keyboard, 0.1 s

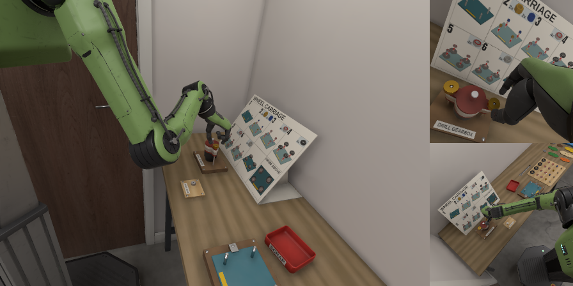R 57 401 758, -2 100 8, 98 0 21, 19, tips 15 23 124, 15 71 126, 6 43 74, -10 40 66. Base. Camera 533, 6 47 88, 99 -12 0

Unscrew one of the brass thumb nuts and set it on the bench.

> f5
